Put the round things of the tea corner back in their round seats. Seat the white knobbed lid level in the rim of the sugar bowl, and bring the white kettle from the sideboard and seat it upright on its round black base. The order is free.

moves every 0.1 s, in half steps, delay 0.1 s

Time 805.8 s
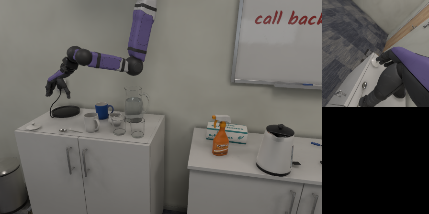C519 R372587536500600500402500520093t515490622i521603619m504605623r487605619l472601598e464552554

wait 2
Ri501500500r500493502l500498501
Ri502500500m501500500r500464501l501481507
Rm502500500r501442485l504457503
Rm502500500r503440464l509440482
Ri501500500r504463462l509453467
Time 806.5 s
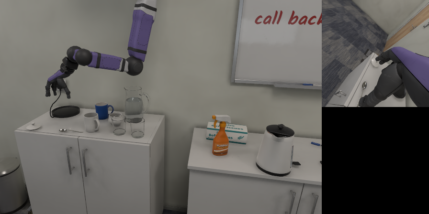C519 R372587536500600500402500520093t515490622i523603619m505605623r487569620l473580605e464552554

Rr503485473l507476471
Rr501496488l502495487
Rr500499495l501499498
Rl501499498 B500501497
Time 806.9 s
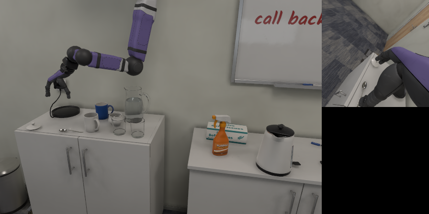C519 R372587536500600500402500520093t515490622i524603619m506605623r491532581l481534574e464552554

Rr500499498 B500505488
Rl501499498 B500511476
Rl501500498 B500517464
Rr500500499 B499522452
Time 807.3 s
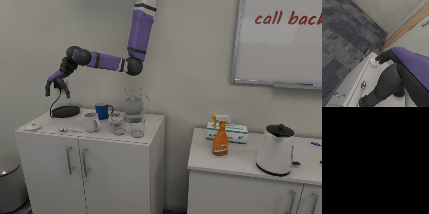C519 R371587538501600500403501523093t515490622i524603619m506605623r491531579l481532572e463552552

B498526442
B497531434
B495534428
B493536423
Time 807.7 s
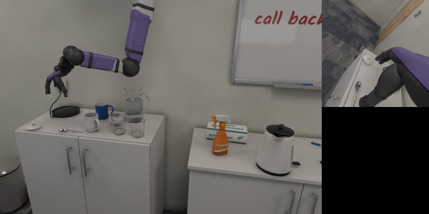C519 R366587545500600500408501538093t515490622i524603619m506605623r491531578l481532570e460552545

B491537419
B489537418
B486536419
B485534423
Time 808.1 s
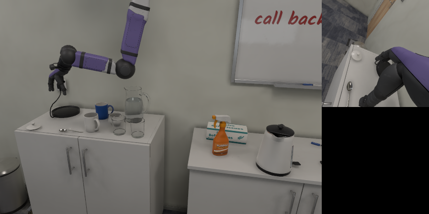C519 R364587555500600499419501558093t515490622i524603619m506605623r491531578l481532570e456552534

B484531428
B484526434
B485522442
B488517453
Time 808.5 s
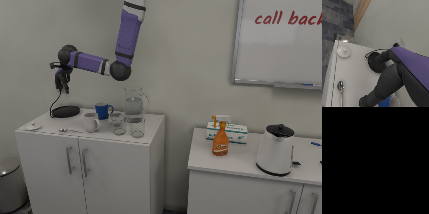C519 R368587564500600499433501574093t515490622i524603619m506605623r491531578l481532570e453552524

B490513464
B493508475
B496504487
hold
